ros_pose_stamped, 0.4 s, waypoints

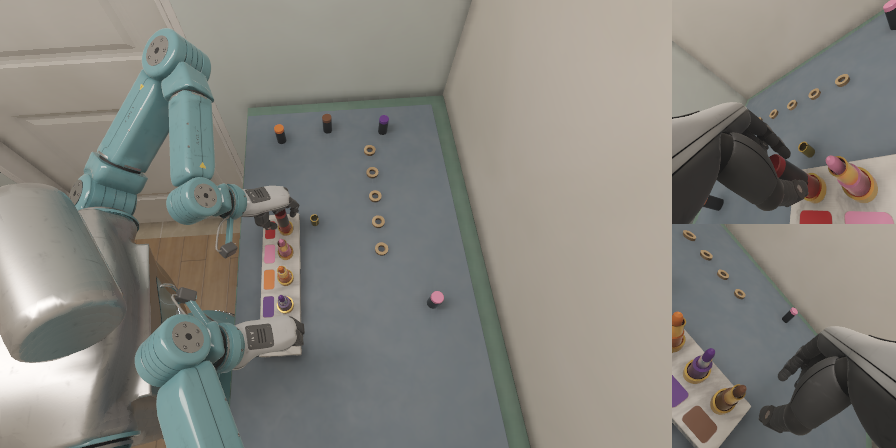R 412 -97 137, 0 0 -100, 100 0 0, 22, tips 15 21 124, 16 73 126, 7 44 74. L 453 160 95, 11 4 -99, -94 -33 -12, 20, tips 15 -23 124, 15 -70 126, 7 -44 65. Base. Camera 501 -217 799, 8 43 -90, 97 -24 -3
right_pose: {position: {x: 0.4115, y: -0.0966, z: 0.1367}, orientation: {x: 0.708, y: 0.706, z: 0.002, w: 0.000}}
right_gripper: {position: 0.0224}
right_thumb: {thumb_x: 0.0150, thumb_y: 0.0209, thumb_z: 0.1243}
right_index: {index_x: 0.0157, index_y: 0.0727, index_z: 0.1257}
right_middle: {middle_x: 0.0066, middle_y: 0.0439, middle_z: 0.0740}
left_pose: {position: {x: 0.4529, y: 0.1595, z: 0.0946}, orientation: {x: -0.815, y: 0.576, z: -0.035, w: 0.049}}
left_gripper: {position: 0.0196}
left_thumb: {thumb_x: 0.0150, thumb_y: -0.0226, thumb_z: 0.1241}
left_index: {index_x: 0.0153, index_y: -0.0703, index_z: 0.1256}
left_middle: {middle_x: 0.0069, middle_y: -0.0440, middle_z: 0.0648}
base: {forward: 0.0000, left: 0.0000, turn_left: 0.000}

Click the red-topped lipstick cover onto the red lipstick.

right_pose: {position: {x: 0.4117, y: -0.0963, z: 0.1367}, orientation: {x: 0.708, y: 0.706, z: 0.002, w: 0.000}}
right_gripper: {position: 0.0225}
right_thumb: {thumb_x: 0.0152, thumb_y: 0.0206, thumb_z: 0.1243}
right_middle: {middle_x: 0.0066, middle_y: 0.0439, middle_z: 0.0742}
left_pose: {position: {x: 0.4537, y: 0.1570, z: 0.0788}, orientation: {x: -0.813, y: 0.575, z: -0.052, w: 0.071}}
left_gripper: {position: 0.0261}
left_thumb: {thumb_x: 0.0151, thumb_y: -0.0185, thumb_z: 0.1241}
left_index: {index_x: 0.0153, index_y: -0.0754, index_z: 0.1256}
left_middle: {middle_x: 0.0059, middle_y: -0.0435, middle_z: 0.0737}
base: {forward: 0.0000, left: 0.0001, turn_left: 0.000}
